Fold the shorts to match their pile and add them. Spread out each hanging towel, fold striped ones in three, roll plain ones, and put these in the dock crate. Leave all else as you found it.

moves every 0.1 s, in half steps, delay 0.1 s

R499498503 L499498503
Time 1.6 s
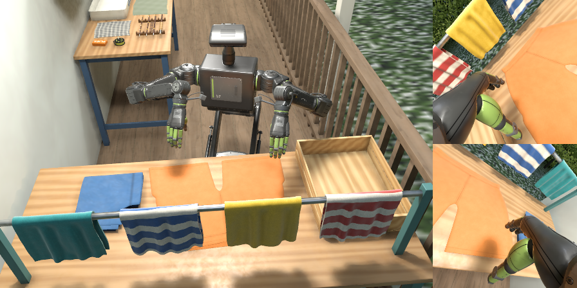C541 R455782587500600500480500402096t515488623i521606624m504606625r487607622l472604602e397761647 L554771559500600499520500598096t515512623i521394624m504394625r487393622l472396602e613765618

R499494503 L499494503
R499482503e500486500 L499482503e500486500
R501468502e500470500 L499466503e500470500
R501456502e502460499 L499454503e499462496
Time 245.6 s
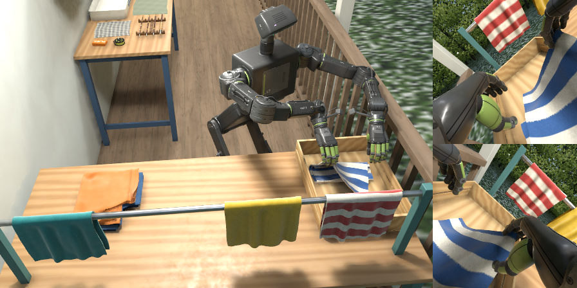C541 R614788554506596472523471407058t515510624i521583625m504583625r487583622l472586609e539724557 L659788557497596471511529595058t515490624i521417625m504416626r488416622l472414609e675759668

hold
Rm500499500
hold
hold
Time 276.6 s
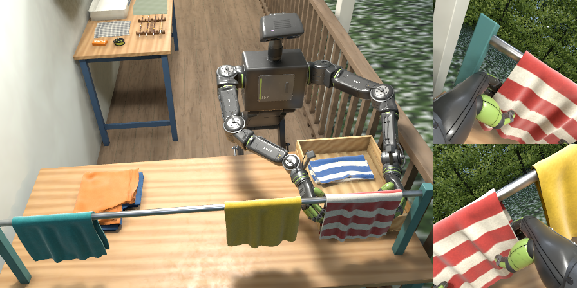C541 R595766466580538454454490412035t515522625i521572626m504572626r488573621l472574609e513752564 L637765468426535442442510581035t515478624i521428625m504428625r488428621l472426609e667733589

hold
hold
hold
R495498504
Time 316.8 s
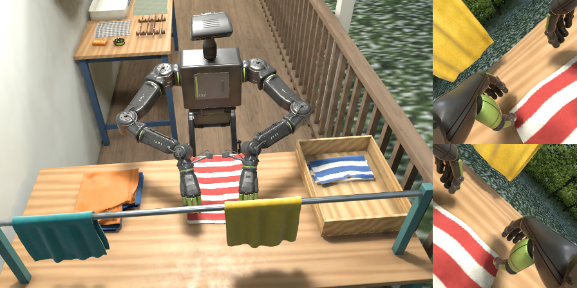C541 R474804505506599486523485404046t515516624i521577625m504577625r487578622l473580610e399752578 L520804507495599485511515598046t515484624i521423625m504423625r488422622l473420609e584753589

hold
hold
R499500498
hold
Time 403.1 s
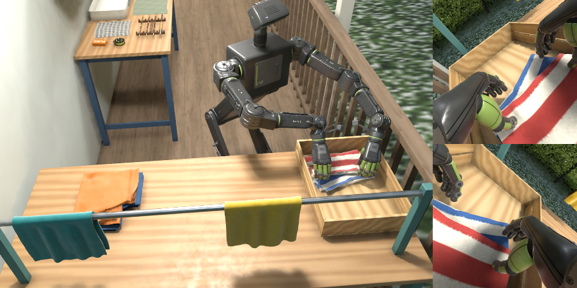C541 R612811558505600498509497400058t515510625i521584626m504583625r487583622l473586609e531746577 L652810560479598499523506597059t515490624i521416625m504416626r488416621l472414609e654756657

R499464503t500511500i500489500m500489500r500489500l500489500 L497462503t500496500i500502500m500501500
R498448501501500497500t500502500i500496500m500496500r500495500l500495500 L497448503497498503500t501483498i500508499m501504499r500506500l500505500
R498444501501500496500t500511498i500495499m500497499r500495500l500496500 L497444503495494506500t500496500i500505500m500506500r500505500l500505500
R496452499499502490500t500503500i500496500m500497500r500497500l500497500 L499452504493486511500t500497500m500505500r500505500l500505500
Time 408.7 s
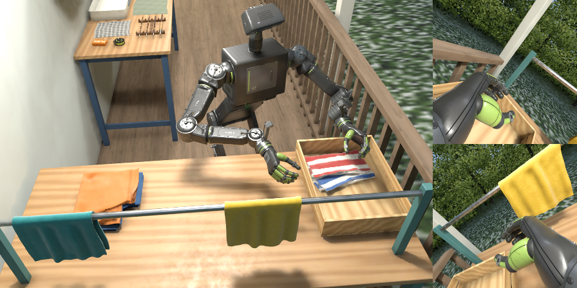C541 R568766514589527463464491407035t515522624i521572625m504572625r487572622l472574609e462760575 L630766539463527411409510541035t515478624i521428625m504428625r488428622l472425609e651785659

B504494488
B505493486
B506493485
B506493485
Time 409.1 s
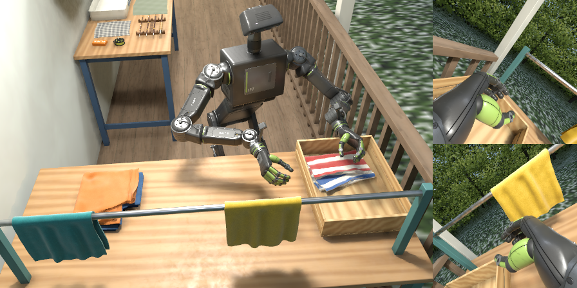C541 R560766510588527460461490408035t515522624i521572625m504572625r487572622l472574609e456760575 L623766533460527413411510544035t515478624i521428625m504428625r488428622l472425609e648785651

B506492484
B507492483
B507492483
B506491483
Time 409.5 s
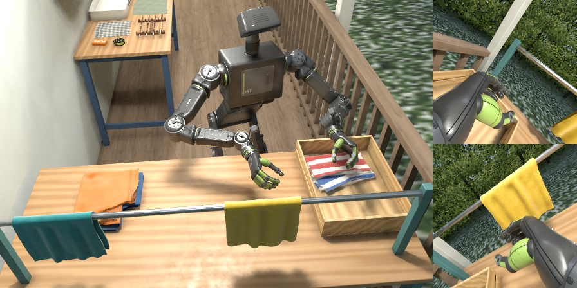C541 R550766505585527456456490410035t515522624i521572625m504572625r487572622l472574609e449760575 L614766525455527415413510549035t515478624i521428625m504428625r488428622l472425609e645785642

B506491483
B507492482
B507492483
B506492483
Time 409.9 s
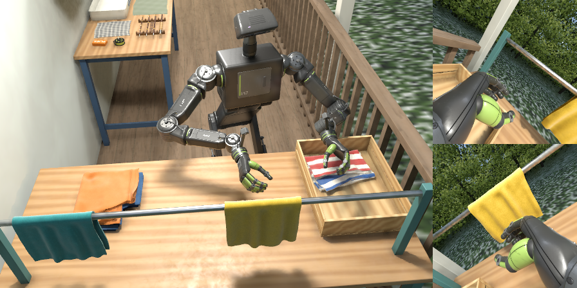C541 R539766501583527451452490413035t515522624i521572625m504572625r487572622l472574609e441760576 L603766518451527417416510553035t515478624i521428625m504428625r488428622l472425609e640785632

B506492484
B506493485
B505493486
B505494487
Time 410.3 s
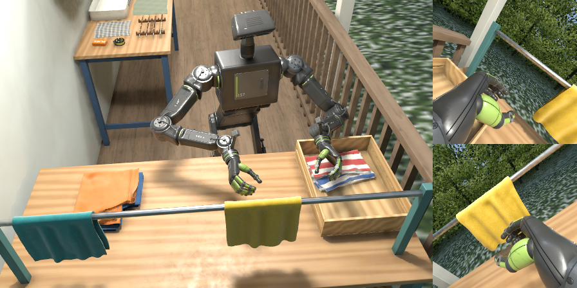C541 R528766498581527447448491415035t515522624i521572625m504572625r487572622l472574609e435760577 L594766511447527420419510557035t515478624i521428625m504428625r488428622l472425609e636785624

B505494488
B504495489
B503495491
B503496492
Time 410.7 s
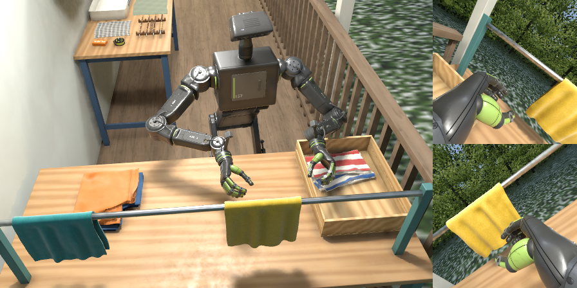C541 R521766495579527445445491417035t515522624i521572625m504572625r487572622l472574609e430760578 L587766507444527421420510560035t515478624i521428625m504428625r488428622l472425609e633785618

B503497494
B502498495
hold
B500499499
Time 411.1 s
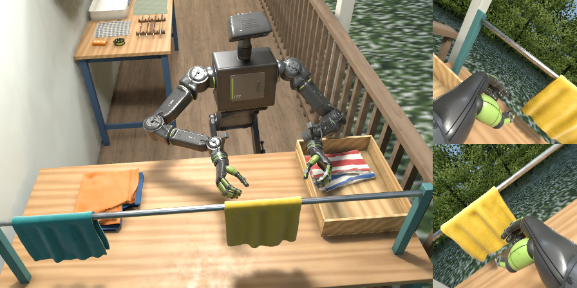C541 R518766494578527444444491418035t515522624i521572625m504572625r487572622l472574609e428760579 L584766505443527422421510561035t515478624i521428625m504428625r488428622l472425609e632785616

B500500499
B501499498
B501499497
B502498496
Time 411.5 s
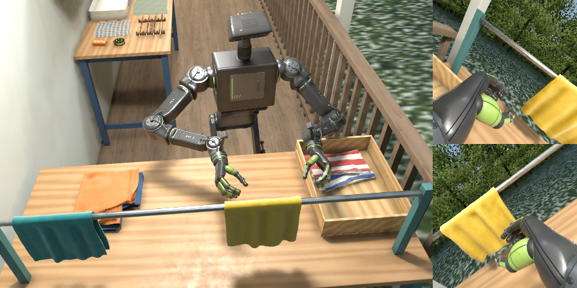C541 R517766494578527443443490418035t515522624i521572625m504572625r487572622l472574609e427760579 L583766504443527423422510561035t515478624i521428625m504428625r488428622l472425609e631785615

B502498495
B502497494
B502497494
B503496493
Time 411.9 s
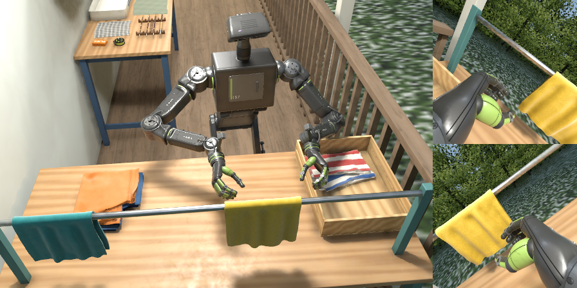C541 R513766494577527442442490419035t515522624i521572625m504572625r487572622l472574609e425760579 L579766502441527424423510563035t515478624i521428625m504428625r488428622l472425609e629785612

B503496492
B503496492
B503496492
B504496491
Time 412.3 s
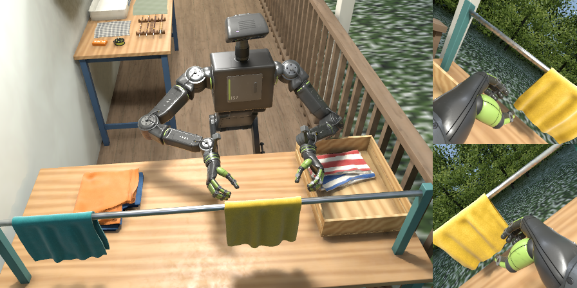C541 R507766492575527440440490421035t515522624i521572625m504572625r487572622l472574609e421760580 L574766499440527425424510565035t515478624i521428625m504428625r488428622l472425609e627785608

B504496491
B503496492
B502497493
B502497493
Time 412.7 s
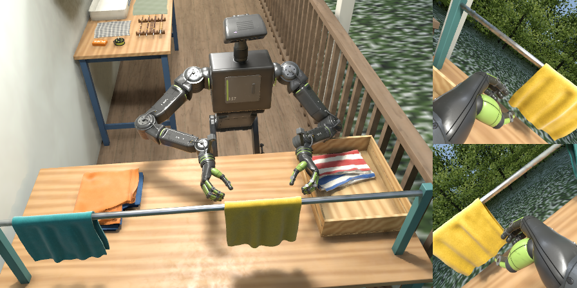C541 R502766491574527438438491422035t515522624i521572625m504572625r487572622l472574609e418760581 L568766497438527427426510566035t515478624i521428625m504428625r488428622l472425609e624785604

B503497494
B502497495
B502498496
B501499497
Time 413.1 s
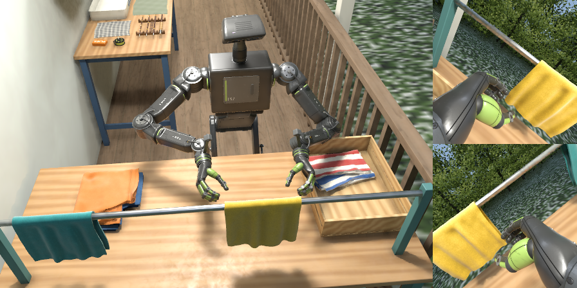C541 R498766490573527437437491423035t515522624i521572625m504572625r487572622l472574609e416760582 L565766495437527428427510568035t515478624i521428625m504428625r488428622l472425609e622785601

hold
hold
hold
hold
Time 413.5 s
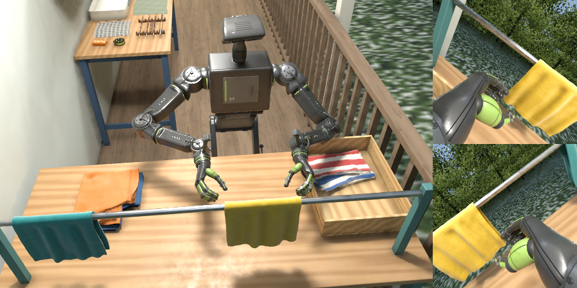C541 R498766491573527437437490423035t515522624i521572625m504572625r487572622l472574609e415760582 L565766495436527428427510568035t515478624i521428625m504428625r488428622l472425609e622785601

hold
R503498491e511510495 L500498487
R507498475e522520489 L501498470
R510498457 L503500449
R512498444500502500500 L503498436501502502500
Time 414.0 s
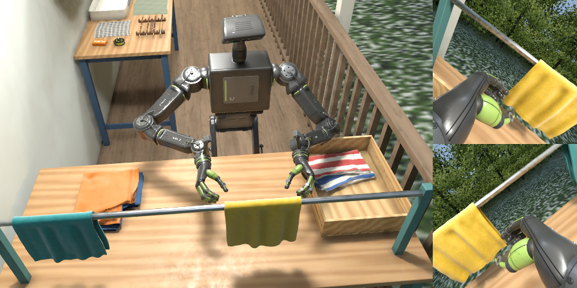C541 R499766486573527437437491423035t515522624i521572625m504572625r487572622l472574609e419762580 L565766490436527428427510568035t515478624i521428625m504428625r488428622l472425609e619784597

R511496436 L504498432
R511498436e543492470 L504498432e470474457
R509496434e545488469 L501496430e465470456
R507496435e549490470 L502496432e461472456
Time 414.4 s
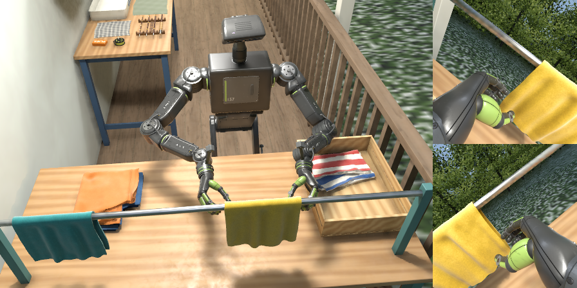C541 R501766472572527436436491423035t515522624i521572625m504572625r487572622l472574609e429761573 L565766474435527429428509569035t515478624i521428625m504428625r488428622l472425609e613779588

R504496446e543492476 L500498448e466476465
R503496461e533494484 L499496465
R501494483e520496490 L501494483
Re509498495
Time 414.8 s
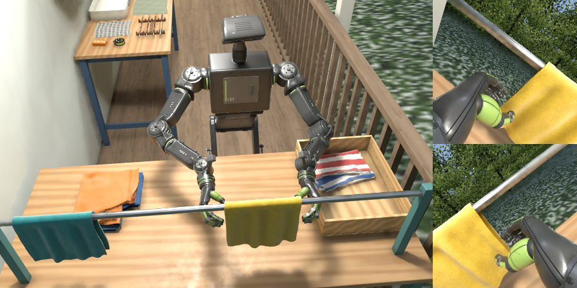C541 R502766461572527436436491423035t515522624i521572625m504572625r487572622l472574609e435760570 L565766463435527429428509569035t515478624i521428625m504428625r488428622l472425609e608775583

hold
hold
hold
hold
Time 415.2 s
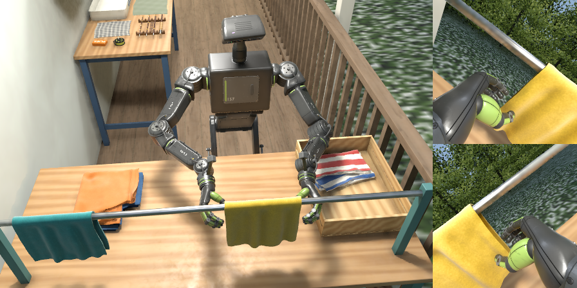C541 R502766461572527436436490424035t515522624i521572625m504572625r487572622l472574609e435759570 L565766463436527428428509568035t515478624i521428625m504428625r488428622l472425609e607775583

R501500502
hold
R499498503
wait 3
R503496503501496502500 L497498503501502497500
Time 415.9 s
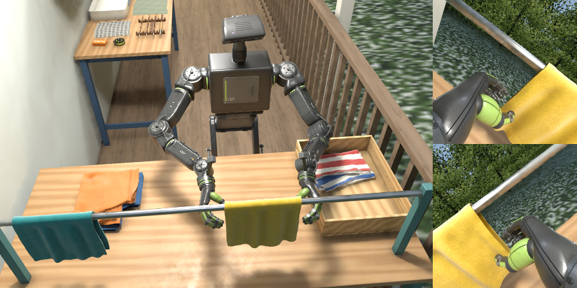C541 R502766461572527436436491424035t515522624i521572625m504572625r487572622l472574609e435760570 L565766463436527428428509568035t515478624i521428625m504428625r488428622l472425609e607775583

R508496504501492504500 L492498502501506496500
R511496503502490506500 L488496502502510493500
R516496503502488508500 L484496503504514492500
R520494502502486508500 L484496501504514492500
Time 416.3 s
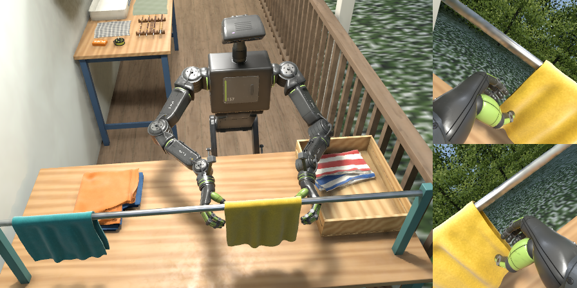C541 R504766461575530441441490420035t515522624i521572625m504572625r487572622l472574609e435757569 L563766463433530432432511572035t515478624i521428625m504428625r488428622l472425609e609771582

R518494505504486507500 L484496501504514492500
R518494505504488505500 L484496501505512494500
R516494503503492503500 L484494503503508497500
R518498503503492503500 L482496503503508497500
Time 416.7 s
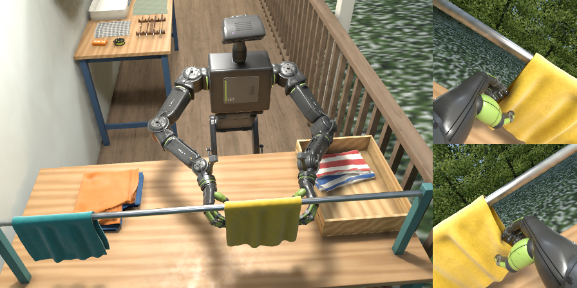C541 R508766462579535449449489414035t515522624i521572625m504572625r487572622l472574609e436752567 L559766463428535440440511579035t515478624i521428625m504428625r488428622l472425609e610766580

R518496503501492504500 L482496502503508497500
R514496504501494502500 L485496500502506499500
R509496503503496501500 L488496502502504499500
hold
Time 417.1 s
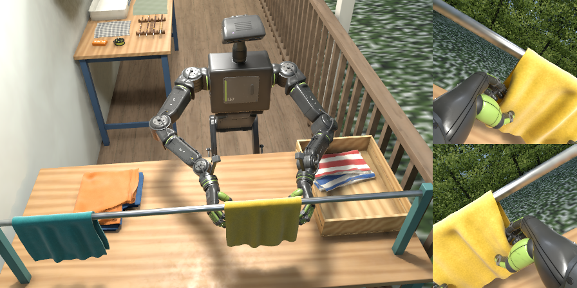C541 R512766462580537454454490412035t515522624i521572625m504572625r487572622l472574609e437749566 L556766463426537444444511582035t515478624i521428625m504428625r488428622l472425609e609763579

hold
R501496504
hold
hold
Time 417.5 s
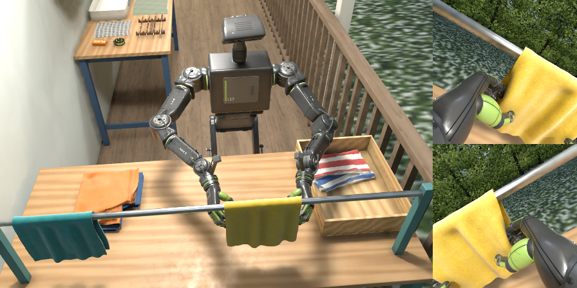C541 R512766462581538454454490412035t515522624i521572625m504572625r487572622l472574609e437749566 L555766463426538445444510582035t515478624i521428625m504428625r488428622l472425609e609763579

hold
hold
hold
hold
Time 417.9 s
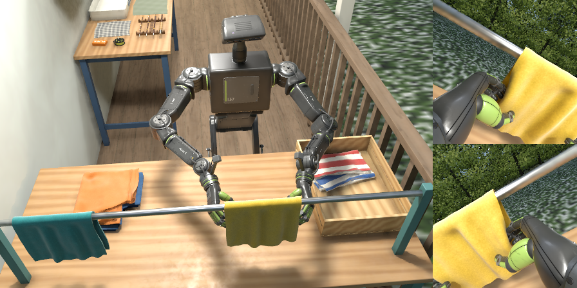C541 R512766462581538454454490412035t515522624i521572625m504572625r487572622l472574609e437749566 L555766463426538445444510582035t515478624i521428625m504428625r488428622l472425609e609763579

hold
R501498502 L500498500
R501500497 L499500496
R500502494 L498500494
R500500494 L500500494
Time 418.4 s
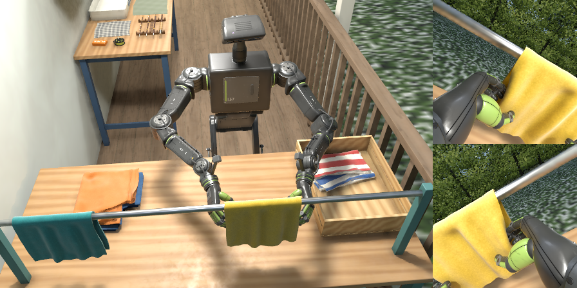C541 R512766461581538454454490412035t515522624i521572625m504572625r487572622l472574609e438749566 L555766462426538445444510582035t515478624i521428625m504428625r488428622l472425609e608763578

R500500494 L501500496
R501500496 L501500496
hold
R501498502
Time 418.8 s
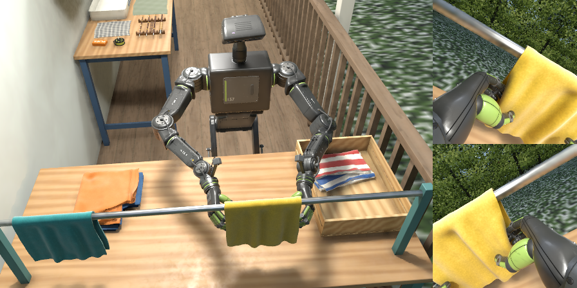C541 R512766459581538454454490412035t515522624i521572625m504572625r487572622l472574609e440748565 L556767460426538445444510582035t515478624i521428625m504428625r488428622l472425609e607762577

hold
hold
hold
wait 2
R500502506 L498504507
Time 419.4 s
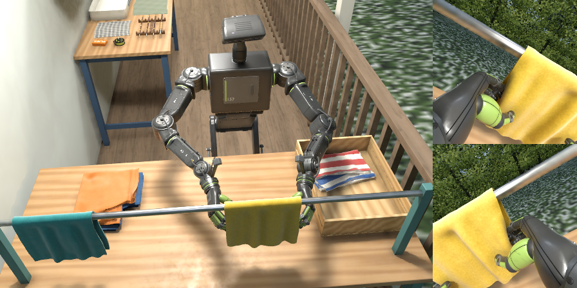C541 R512767459581538454454490412035t515522624i521572625m504572625r487572622l472574609e440749565 L556767460426538445444510582035t515478624i521428625m504428625r488428622l472425609e607762577

R499510509 L499510509501502502500
R499516511502500499500 L498518513
R500520515504500499500 L498524515503500501500
R499522517504500499500e496508501 L497526518505500503500
